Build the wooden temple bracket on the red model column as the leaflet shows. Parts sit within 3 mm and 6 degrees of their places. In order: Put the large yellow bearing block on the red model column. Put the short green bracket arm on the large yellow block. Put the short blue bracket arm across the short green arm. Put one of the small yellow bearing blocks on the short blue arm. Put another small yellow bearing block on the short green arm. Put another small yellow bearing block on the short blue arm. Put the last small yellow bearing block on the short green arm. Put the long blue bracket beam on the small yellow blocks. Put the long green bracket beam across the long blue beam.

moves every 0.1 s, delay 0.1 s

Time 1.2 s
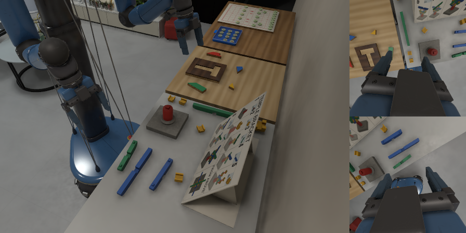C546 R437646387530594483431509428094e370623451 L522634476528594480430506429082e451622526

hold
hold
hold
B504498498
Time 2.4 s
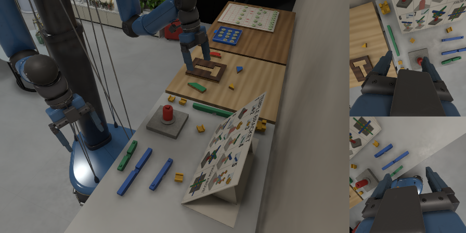C546 R436646363529594481426509433094e373623434 L526635446526594478425506434082e458622504

B533483483
B531484484
B528486485
B523488488
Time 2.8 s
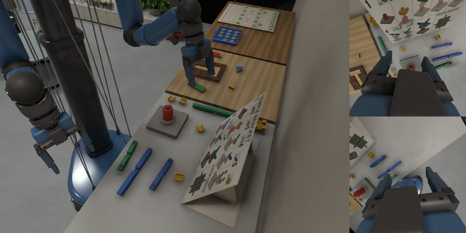C546 R433646345528594480423509437094e373623419 L527635423525594477422506438082e462622484

B518491491
B511494494
B505498497
hold
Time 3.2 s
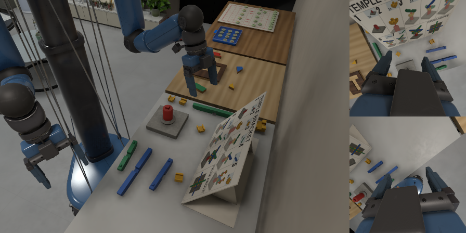C546 R431647336527594479421509439094e373623410 L528635412525594477420506440082e464622473

hold
hold
hold
hold
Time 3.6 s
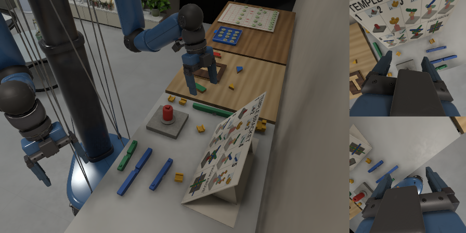C546 R431646338527594479421509439094e374623410 L528634413525594476420506440082e464622473

hold
hold
hold
hold
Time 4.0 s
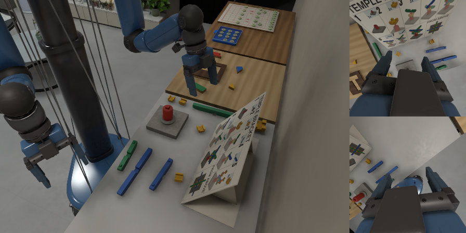C546 R431646337527594479421509439094e374623410 L528635412525594476420506440082e464622473

R500500501 L500500501
R500504500e500504500 L500504500e500504500
R500509499e500510500 L500509499e500510500
R500514499e500515500 L500514499e500515500
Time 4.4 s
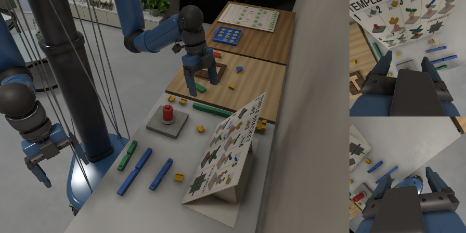C546 R431648337527594479421509439094e373624410 L528636413525594476420506440082e464623473

R500519500e500518500 L500518500e500518500
R500523501e499520501 L500523501e498520502
R500523501e499520502 L500524501e498520502
R500522500e499520501 L500522500e499520501
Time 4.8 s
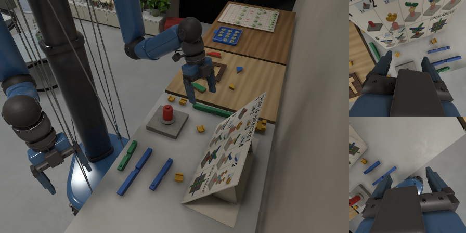C546 R431657337527594479421509439094e373631410 L528645412525594476420506440082e464631473

R500521500e500520500 L500520500e500520500
R500520500e500520500 L500520500e500520500
R500518500e500520500 L500518500e500520500
R500519500e500520500 L500519500e500520500
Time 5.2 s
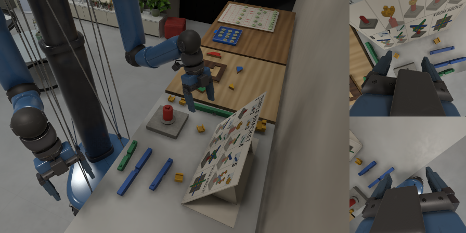C546 R431666337527594479421509439094e373640411 L528655412525594476420506440082e464640473

R500519500e500520500 L500518500e501520499
R499519500e500520500 L500519500e500520500
R499520500e500520500 L500520500e500520500
R500519500e500520500 L500519500e500520500
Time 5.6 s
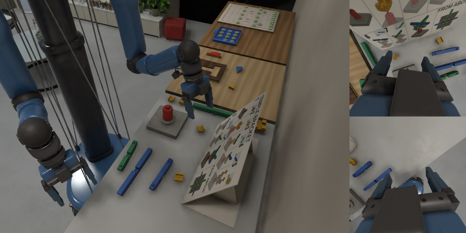C546 R431675337527594479421509439094e373649411 L528663412525594476420506440082e464649473

R500519500e500520500 L500519500e500520500
R500519500e500520500 L500519500e500520500
R500520500e500520500 L499520500e500520500
R500519500e500520500 L500519500e500520500
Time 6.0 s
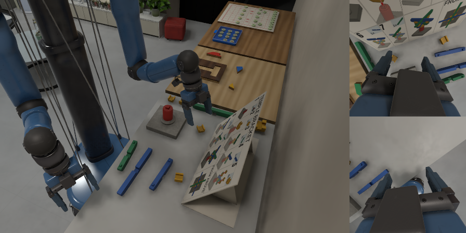C546 R431684337527594479421509439094e373658411 L528672412525594476420506440082e464658473

R500520500e500520500 L500520500e500520500
R500519500e500520500 L500519500e500520500
R500519501e500520500 L500519500e500520500
R500517500e500520499 L500517500e501520499
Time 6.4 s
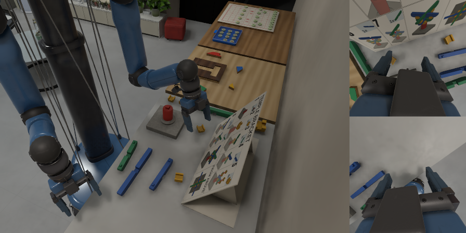C546 R431693337527594479421509439094e373667411 L528681412525594476420506440082e464667473

R500513500e501520498 L500513500e503519497
R500507500e501513498 L500507500e502512498
hold
hold
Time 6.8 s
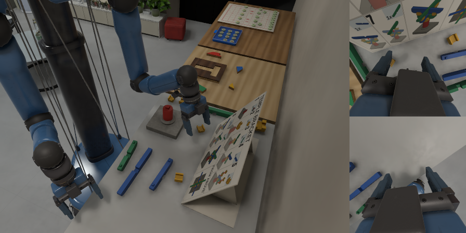C546 R431698337527594479421509439094e374675410 L528686412525594476420506440082e465674472

hold
hold
hold
L510505509502505500500
L521508519505509500500
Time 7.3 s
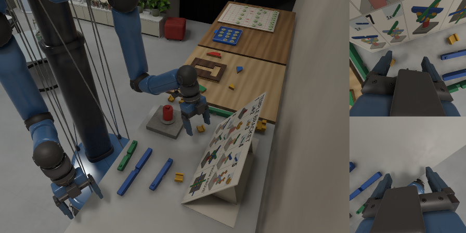C546 R431698337527594479421509439094e374675410 L528686412525594476420506440082e465674472

L528509530505511499500
L531509537505511499500
L533507541505511498500
L535504541505512498500
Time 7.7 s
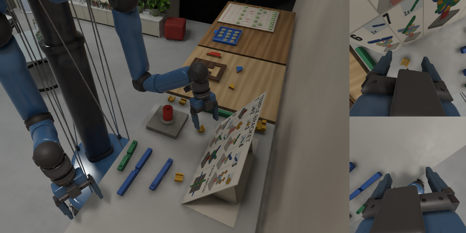C546 R431698337527594479421509439094e374675410 L539690425521595479412510453082e467674474

L537503538506512498500
L541502533507512499500
L545501526507512500500
L548501520507512500500
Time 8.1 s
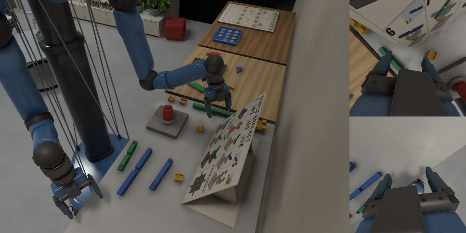C546 R431698337527594479421509439094e374675410 L555692442520597484405515472082e477672474

L549502511507513502500
L550504502507513503500
L550507493507514504500
L548510485506514504500
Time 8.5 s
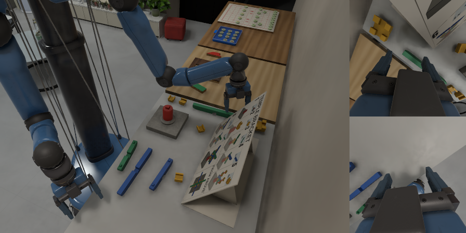C546 R431698337527594479421509439094e374675410 L577693448513599490401513493082e497665471

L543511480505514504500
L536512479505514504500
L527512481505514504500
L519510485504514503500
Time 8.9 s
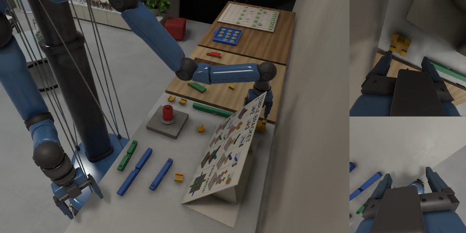C546 R431698337527594479421509439094e374675410 L596698442504600496401504515082e517649465

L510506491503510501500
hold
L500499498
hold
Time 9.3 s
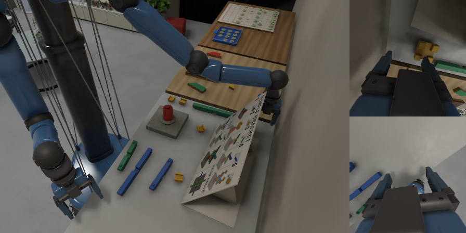C546 R431698337527594479421509439094e374675410 L601701438500600500404500529082e525640461

L498499500499500500500
L487496503494500502500
L475493505488501505500
L470496501485502506500
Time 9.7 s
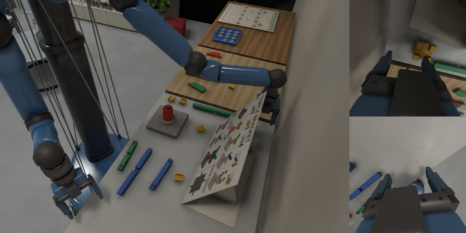C546 R431698337527594479421509439094e374675410 L599700438499600496404500529082e522643462

L472500495485502505500
L482502495491501503500
L494501497497500502500
L499500499499500501500
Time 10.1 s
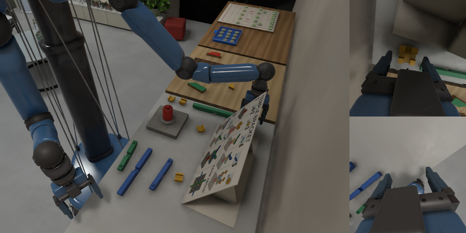C546 R431698337527594479421509439094e374675410 L588700437493597477405501532082e515652468

hold
hold
L500512501
L501523501
